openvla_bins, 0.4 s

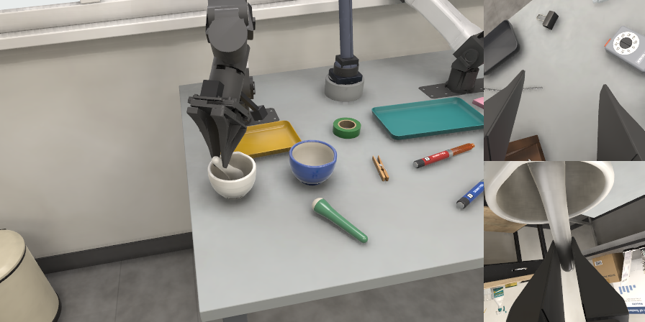R -36 0 656, -20 98 -10, 91 14 -39, 15. L 618 -159 745, 15 97 -21, -74 25 62, 75. Camera 1289, -6 -79 -60

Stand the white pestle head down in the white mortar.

128 130 128 127 128 128 16 128 128 128 128 128 128 255
